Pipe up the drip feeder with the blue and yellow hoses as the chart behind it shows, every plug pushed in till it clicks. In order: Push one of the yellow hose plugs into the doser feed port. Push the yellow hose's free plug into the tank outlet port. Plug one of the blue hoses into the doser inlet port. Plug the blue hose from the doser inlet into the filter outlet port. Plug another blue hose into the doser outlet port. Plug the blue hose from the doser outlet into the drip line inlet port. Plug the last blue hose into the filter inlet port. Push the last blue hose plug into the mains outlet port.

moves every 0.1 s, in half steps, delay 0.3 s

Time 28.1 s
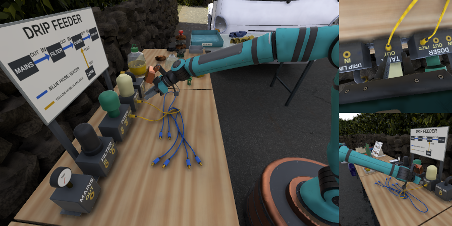C540 R467613420419557489513500401030

R522496444498454499500
R522498444499456497500
R524500445499456497500
R524500445500454500500
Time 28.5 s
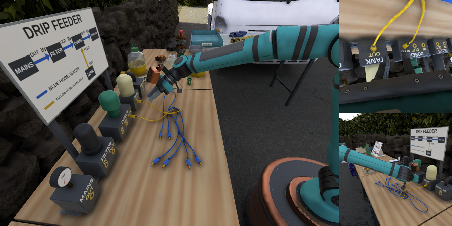C540 R471611411425558468540501408030

R523500446500454500500
R524500445500454500500
R524500444501454498500
R525498446499454499500
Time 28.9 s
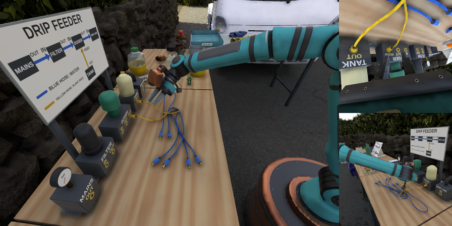C540 R475611402436558449563500422030

R526498448499454498500
R525500451499454498500
R526500449502454499500
R525504450500456500500
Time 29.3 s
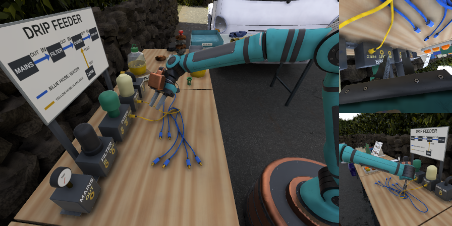C540 R480612393453558434582500442030

R525510450500456500500
R525520454499456498500
R522530457499456498500
R516544463500462498500
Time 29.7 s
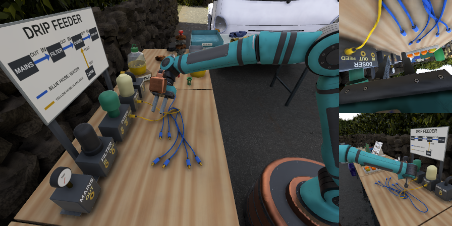C540 R484612384473559424594500466030

R509548472500470500500
R506534485
R503516492500492500500
hold
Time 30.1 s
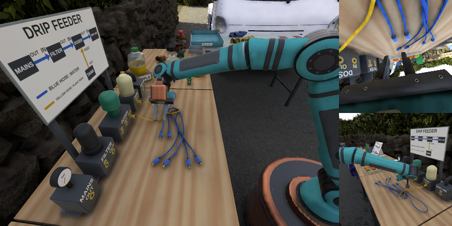C540 R487619377493559419600500491030

hold
R502496498
hold
hold
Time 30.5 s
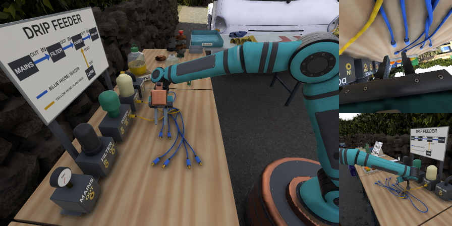C540 R487622376497559419600500496030

hold
hold
R502496498
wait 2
R502508486
R501522472
R499540462
R499546466500502500500
R499542478
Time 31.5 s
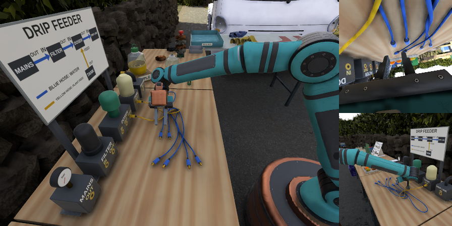C540 R487623375497559419600500496030

R502528488
R502514494
hold
hold
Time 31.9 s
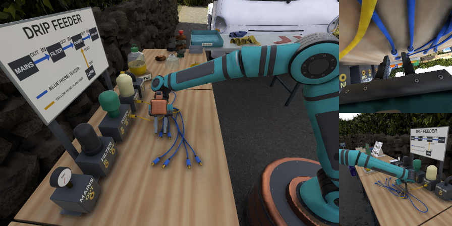C540 R487630370497559419600500496030

R502496498502500500470
hold
hold
hold
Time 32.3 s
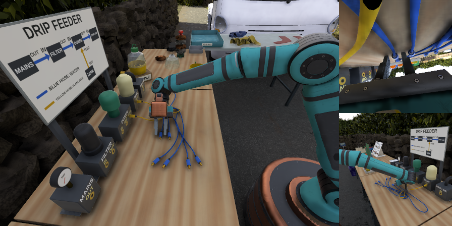C540 R487632369497559419600500495030

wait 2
R502476500500506502500
R500454500500514502500
R496422498500526502500
R490410497500536500500
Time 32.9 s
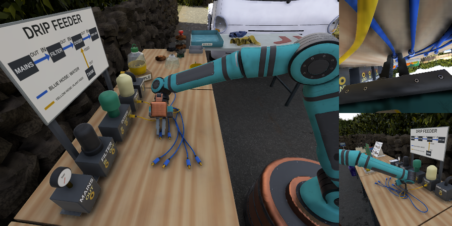C540 R487632369497559419600500495013

R485420496500542500500
R481442493500544500500
R478468493500546502500
R474480491501546502500
